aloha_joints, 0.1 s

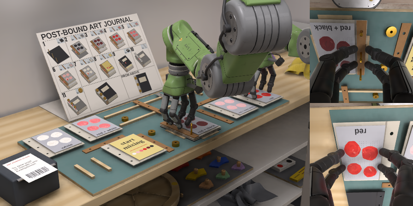R joints 25 -21 45 74 138 122 23, 398 -346 35, 0 0 -100, 0 100 0, 67, tips 18 -40 146, 18 43 146, -18 43 147, -18 -43 147. L joints -26 -26 55 70 42 -121 -23, 392 47 49, 0 0 -100, 1 100 0, 13, tips 18 14 147, 18 -15 147, -18 -15 147, -18 15 146. Torso joints 768. Base. Camera -495 939 626, 69 -62 -38, -67 -74 -2
[-0.451, -0.459, 0.959, 1.214, 0.726, -2.116, -0.403, 0.10, 0.018, 0.014, 0.147, 0.018, -0.015, 0.147, -0.018, -0.015, 0.147, -0.018, 0.015, 0.146, 0.438, -0.361, 0.781, 1.299, 2.412, 2.126, 0.402, 0.53, 0.018, -0.040, 0.146, 0.018, 0.043, 0.146, -0.018, 0.043, 0.147, -0.018, -0.043, 0.147, 0.768, 0.000, 0.000, 0.000]

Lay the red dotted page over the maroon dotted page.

[-0.450, -0.486, 1.029, 1.222, 0.776, -2.197, -0.355, 0.10, 0.018, 0.015, 0.147, 0.018, -0.015, 0.147, -0.018, -0.014, 0.147, -0.018, 0.014, 0.146, 0.438, -0.379, 0.820, 1.311, 2.378, 2.180, 0.370, 0.41, 0.018, -0.023, 0.143, 0.018, 0.015, 0.141, -0.018, 0.016, 0.142, -0.018, -0.015, 0.142, 0.768, 0.000, 0.000, 0.000]
